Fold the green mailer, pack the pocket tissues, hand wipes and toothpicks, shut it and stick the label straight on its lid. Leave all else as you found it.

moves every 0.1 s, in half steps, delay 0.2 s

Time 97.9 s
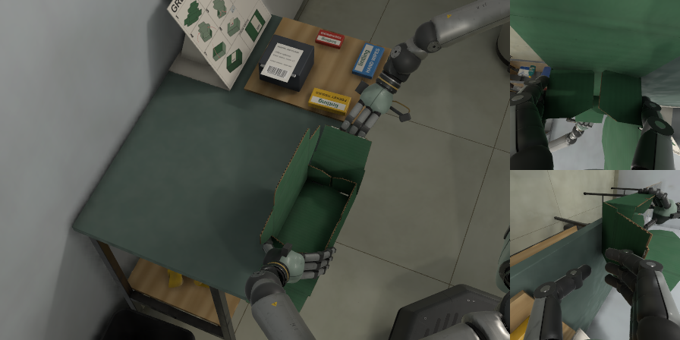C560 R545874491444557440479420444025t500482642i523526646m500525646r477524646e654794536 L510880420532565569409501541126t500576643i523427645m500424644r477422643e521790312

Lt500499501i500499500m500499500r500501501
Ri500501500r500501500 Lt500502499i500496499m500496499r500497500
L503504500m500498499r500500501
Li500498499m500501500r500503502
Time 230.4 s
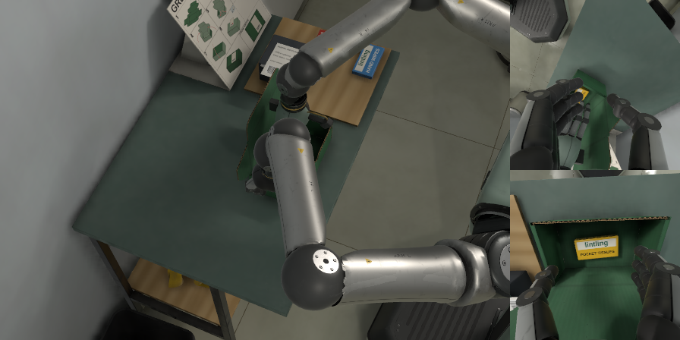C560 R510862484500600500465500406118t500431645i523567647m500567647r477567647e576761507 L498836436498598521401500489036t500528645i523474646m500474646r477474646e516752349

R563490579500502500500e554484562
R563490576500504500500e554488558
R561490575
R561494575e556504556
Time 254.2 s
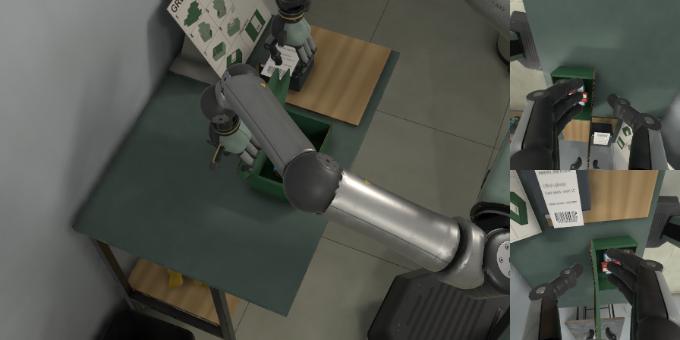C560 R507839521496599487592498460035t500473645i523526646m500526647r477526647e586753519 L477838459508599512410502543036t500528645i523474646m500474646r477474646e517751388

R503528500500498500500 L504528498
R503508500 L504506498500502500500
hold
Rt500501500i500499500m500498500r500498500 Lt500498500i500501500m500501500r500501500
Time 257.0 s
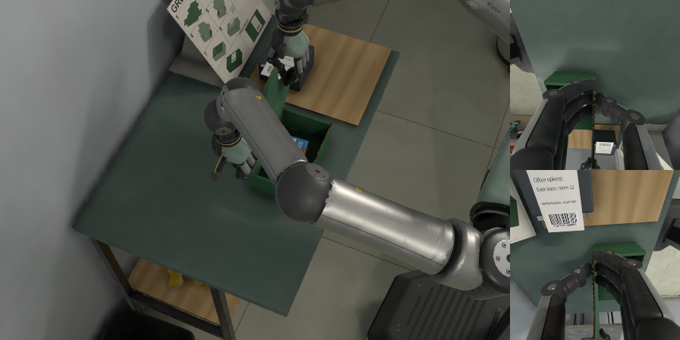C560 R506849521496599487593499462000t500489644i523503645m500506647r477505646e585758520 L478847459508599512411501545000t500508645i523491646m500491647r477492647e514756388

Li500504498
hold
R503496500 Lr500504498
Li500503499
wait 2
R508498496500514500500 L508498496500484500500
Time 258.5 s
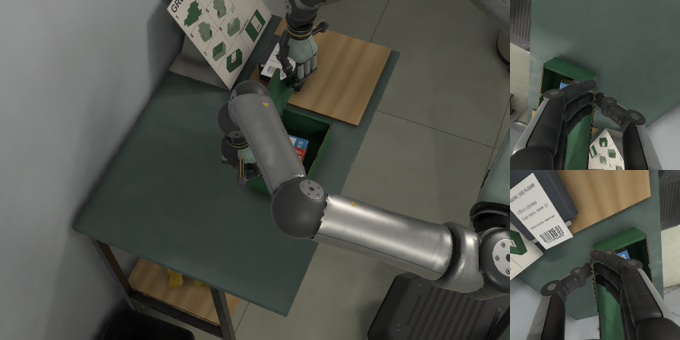C560 R510848519491599490570499429000t500488644i523502645m500505647r477506647e591759527 L482847458502599513400501505000t500508645i523493646m500491647r477491647e512758381

R509498487500536500500 L516498502500464500500
R509498487500536500500r500494497 L516498502500464500500
R509498487500534500500 L516500502500464500500
R508498486500536500500 L515500503499464502500
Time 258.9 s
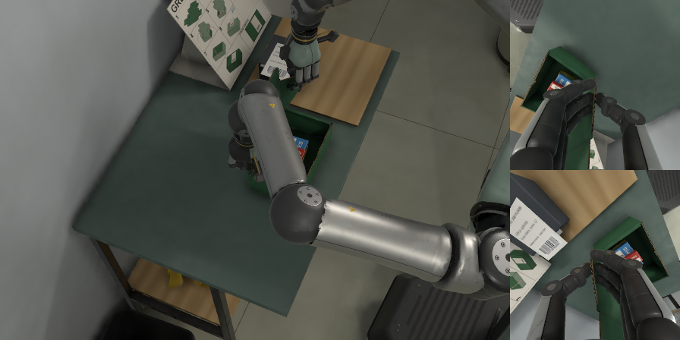C560 R512848516489599493549499413000t500488644i523502645m500505647r477506647e593760530 L485847458498599513403501478000t500508645i523492646m500491646r477492647e511760380

R506498485500536500500 L515500503499464502500
R505498486500536500500 L515500506500464500500e502500514
R502498487500534500500 L512498507500464500500e505492516
R503498485500534500500e490498490 L512498507499464502500e507488520
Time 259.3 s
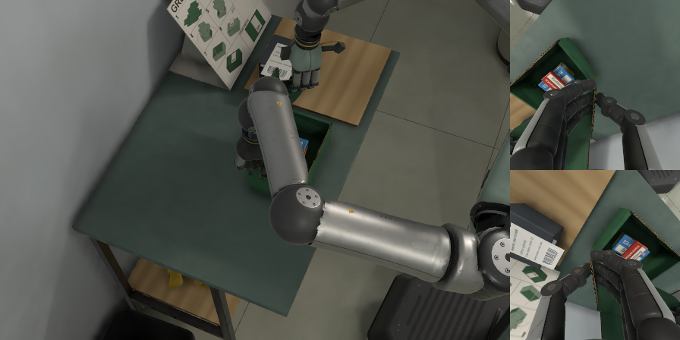C560 R513848514488599496524499403000t500488644i523502645m500505647r477506647e594762532 L488847459494599512412501452000t500508645i523492646m500491646r477492647e511761380

R503498485500536500500e491490486 L512500507499464502500e506494519
R503498485502536501500e489494487 L512500507500464500500e505500521
R502498487502536501500e488500489 L511500508500464500500e506496522
R499498487500536500500e486496485 L508498509500464500500e510490527
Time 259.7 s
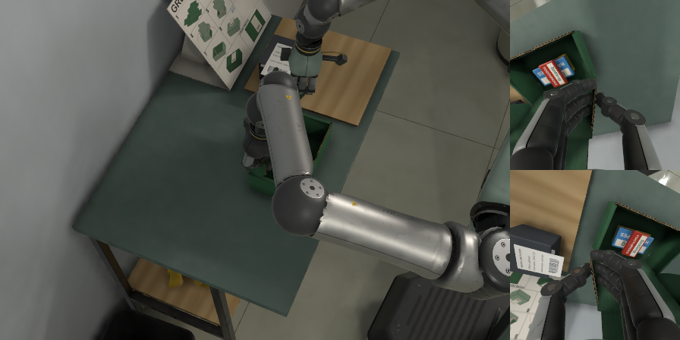C560 R513848511487599500498499400000t500488644i523502645m500505647r477507647e593761531 L490847461491599509428500431000t500508645i523493646m500491646r477491647e512758383

R498498486500536500500e484490478 L507498510499462502500e509494529
R498496486500534500500e483494480 L507500510499462502500m500505498r500508496
R498498486500534500500e482506484 L509500512500464500500
R498498486500536500500e479516487 L509500512500464500500e501518526
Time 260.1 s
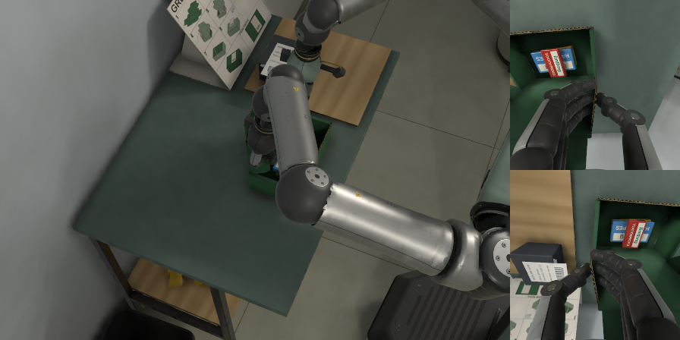C560 R513848508488599504472500404000t500488644i523502645m500505647r477507647e591759528 L492847463489599506449500414000t500508645i523493646m500491646r477491647e514757387

R499500487500534503500e485520494 L508500509500466503500
R511506488499520514500e517516525 L516508499510480510500
R526512489498506526500 L526516489521496518500
R534516488498500533500 L530518483526502522500
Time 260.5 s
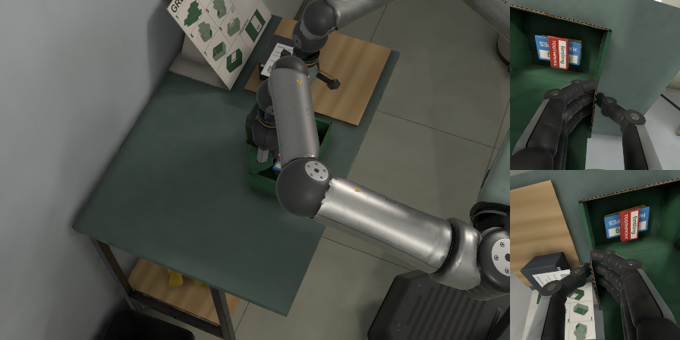C560 R512848505487599506450499414000t500488644i523502645m500505647r477507647e589761526 L493847466486599504472501404000t500508645i523493646m500491646r477491647e514759391

R533520489498498536500 L530520483529502521500
R527522490498496536500 L527524487529504521500
R524524491498494533500 L524526488526508522500
R526528492498492533500i500499500r500492497 L525530486526508522500
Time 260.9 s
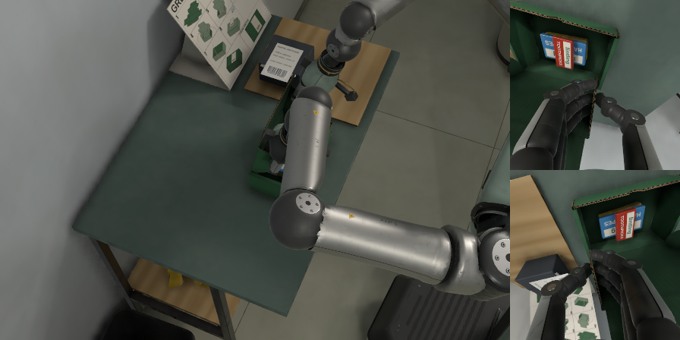C560 R518852503463593505452486414000t500488644i523502645m500505647r477508647e601765539 L499851463471593523471515406000t500508645i523493646m500491646r477491646e510762378

R523530492498490533500 L522532487526508522500t500494498r500508497
R520530493498490533500 L520532490525510521500
R520532493501490533500 L519534491525512521500e492548454
R519534494502488534500 L519534491523512522500
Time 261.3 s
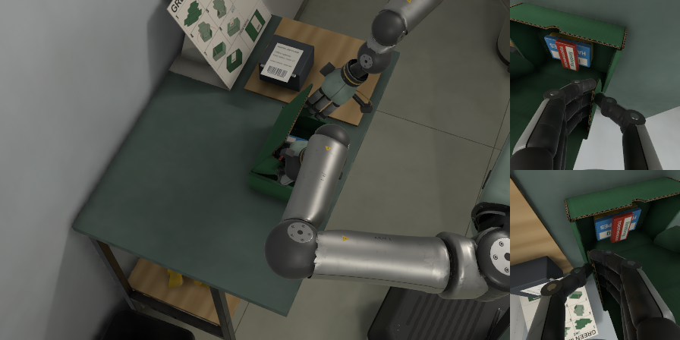C560 R522857501441581501462473411000t500489644i523502645m500505647r477507647e615774549 L503856461458580542462527412000t500507644i523492646m500491646r477492646e508768368

R516532495503488532500 L519534491522512524500
R514528498504492528500 L515530493519510521500
R510522497505494524500e538544506 L514524495514508518500e502566450
R510520497505494521500 L510520493513506517500e506562452
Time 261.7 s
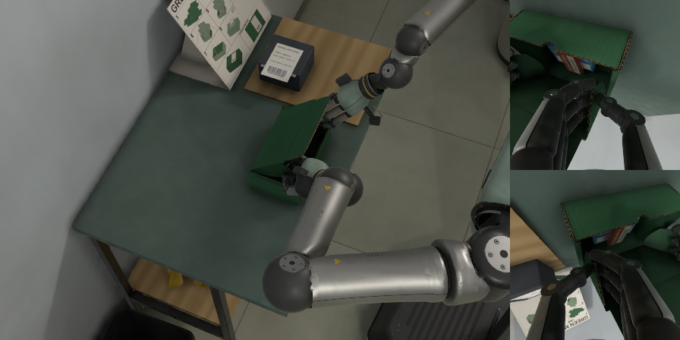C560 R525864500424565496476467409000t500489644i523501645m500505647r477506647e629787555 L506862460450564558450533420000t500508645i523492647m500491647r477493646e507780357

R507514498504496515500 L506514492508504513500e505542466
R504506501
hold
L501500498
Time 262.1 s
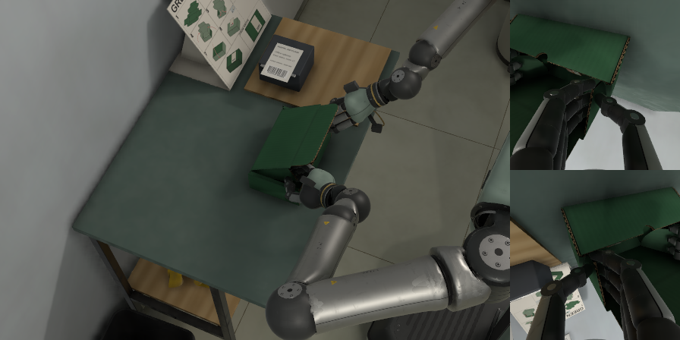C560 R526867500416555496483467407000t500489644i523501645m500505647r477506647e636795556 L507866460445555563444533424000t500508645i523492647m500491647r477492646e508791349

hold
R501498498498500499500 L501498498500502497500
R500490500502498491500t500506498m500494496 L500492500494502495500e498482509
R496480502503498482500 L497482500486502492500e494462525
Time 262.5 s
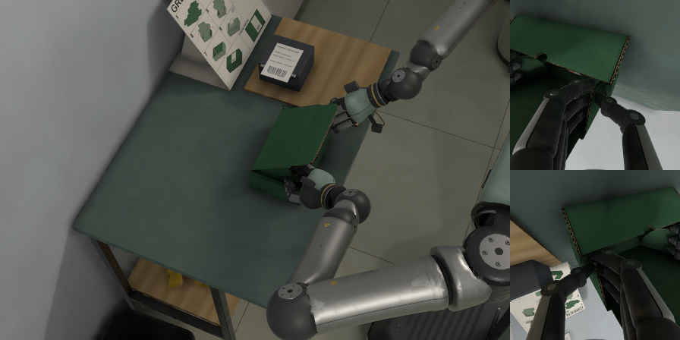C560 R526867500416555496483467407000t500489644i523501645m500505647r477506647e636796556 L507866459446555564444533424000t500508645i523492647m500491647r477492646e508791348

R494474505503498480500 L491476498483502490500e493448532
R493472510505498476500 L485474497477502488500i500503499m500506497r500506498e494450538
R493470510509496472500 L484472495472504487500e496452539
R489466512513496469500 L481470496469504487500e500448540
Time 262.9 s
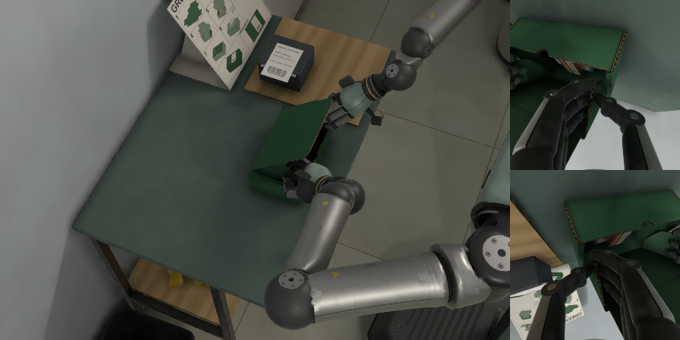C560 R525863501424564496482472406000t500489644i523501645m500506646r477506647e633789556 L506862460451564559444528422000t500507645i523492647m500491647r477492646e507784352

R490470510511496471500t500504499m500495498r500495498 L482472497471502489500t500496498i500502499m500505498r500506497
R494480508506498482500t500501500m500498500r500498500 L490480500482500494500t500499500i500500499m500502500r500503499
Rt500499500m500499500r500500499 Lt500501500i500499500m500499500r500500499
R504498501501500498500t500498500i500501500m500500499r500500499 L502496497497500500500i500499500
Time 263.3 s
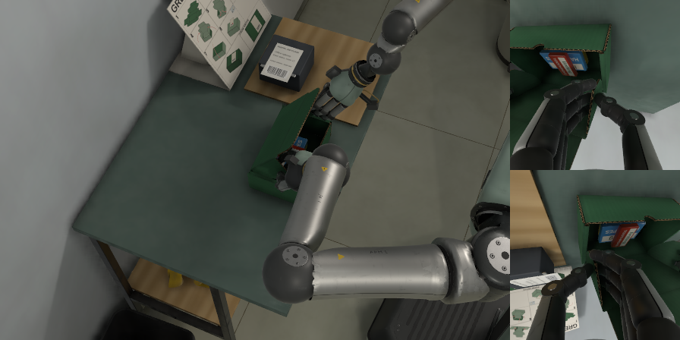C560 R523858503438579499481483403000t500490644i523501645m500506647r477506647e622777552 L503857459459579546443517419000t500507645i523493646m500491647r477491647e507774359

Rt500498500i500502500r500500499 Lt500501500i500499500r500500499
Rt500498500i500502500m500500499r500500499 Lt500502500i500499500m500500499r500500499
Rt500496500i500504500m500502499r500502499 L501500498t500504500i500497500m500498499r500498499
Rt500493500i500511500m500508499r500508499 Lt500508500i500493500m500494499r500494499
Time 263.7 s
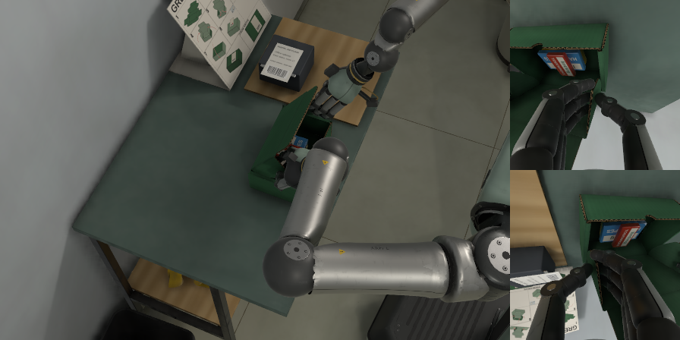C560 R523857503440580499480484403003t500488644i523502645m500509647r477509647e620775552 L503857459459580544443516419002t500508645i523490646m500488647r477489647e507772361

Rt500489501i500519501m500513499r500514499 Lt500511500i500490500m500489500r500490500
Rt500488501i500518501m500513500r500513500 Lt500513500i500489500m500488500r500489500
Ri500512501 Lm500492500r500493500
Rt500495500i500505501m500504500 Lm500498500r500497500
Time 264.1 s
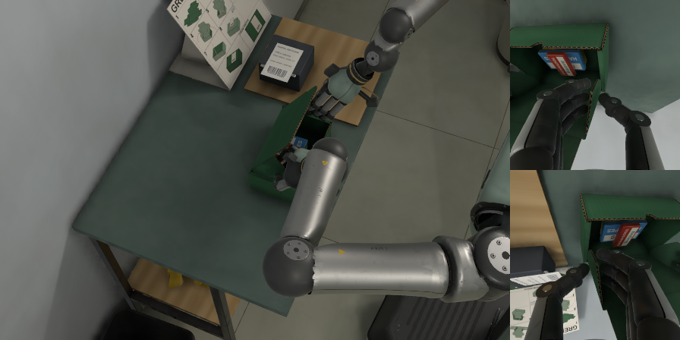C560 R523858503440580499480484403019t500481645i523515645m500517646r477517646e621775552 L503857459459580544443515419017t500516645i523483646m500481646r477482646e507772361

Rt500499500m500501500r500501500
hold
R504496498 L504496498
R512482494 L511482496
R520466490 L519464491
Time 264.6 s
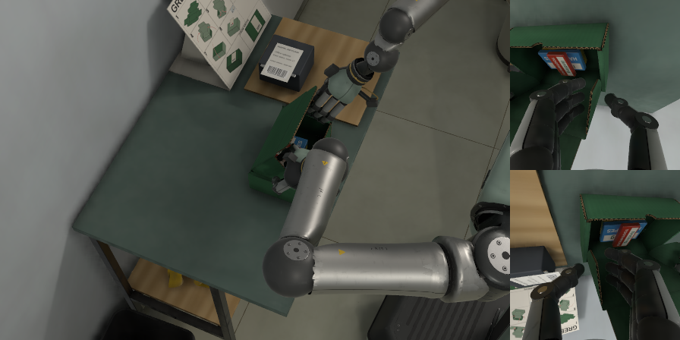C560 R523858503440580499480484403031t500475645i523523647m500523646r477523646e621775552 L503857459459580544443516419029t500524645i523477646m500477646r477477646e507772361

R526458489 L526456489
R526458492502498501500t500498500i500502500m500502500r500502500 L524462481501500498500t500502500i500498500m500498500r500498500
R528470503510488503500 L512490449507504488500t500506500i500495500m500494500r500494500
R529484514519478504500i500502500r500502500 L499518417512510477500t500509500i500491500m500491500r500491500
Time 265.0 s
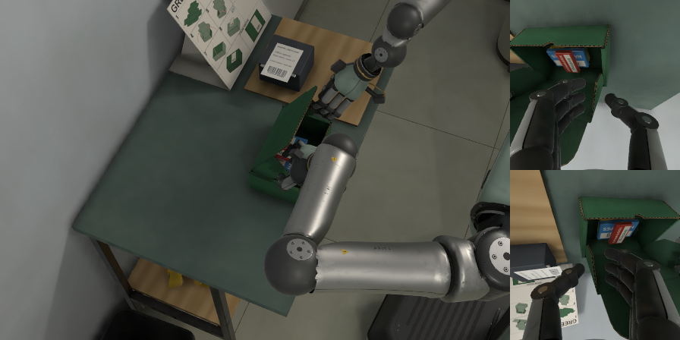C560 R528851502439579499481484403031t500475645i523523647m500523646r477523646e623772552 L507850457459579545443516419029t500524645i523477646m500477646r477477646e508768361

R531488518524472505500 L491530404515514469500t500511500i500489500m500489500r500489500
R534488518525472506500e553502512 L485524417517514470500t500512500i500488500m500489500r500489500
R535488523524472508500e557504510 L467516453517512470500t500513500i500488500m500488500r500488500
R532486524522472507500 L449510488518512469500t500513500i500488500m500488500r500488500
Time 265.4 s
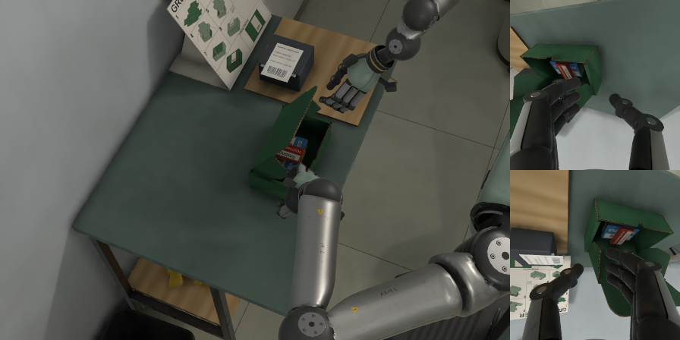C560 R534847505437577500498498400034t500473645i523525647m500525646r477525646e632772554 L506853441476581554442532425047t500533645i523468647m500468646r477468646e514777333

R521482513522472507500 L442506504515514469500t500513500i500488500m500488500r500488500
R507474498524472505500 L439506505515514469500t500513500i500488500m500488500r500488500e492506511
R496464482524472505500 L439506502517514470500e485506524
R491460476524472508500 L441506499517512470500e481510533
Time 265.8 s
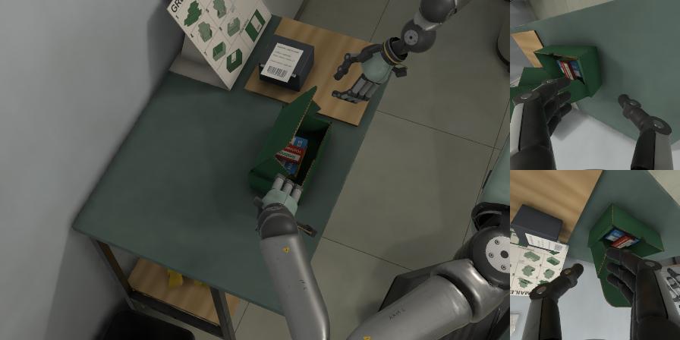C560 R539843509432574499518516403034t500473645i523525647m500525646r477525646e644773556 L495855438500576565445554437075t500547645i523454647m500454647r477454647e520783320

R489458474524472508500 L441506499518512469500
R489458474524472505500 L447506508517514470500
R489456474524470505500 L457508538517514470500
R489460477522472507500 L470510567516512472500
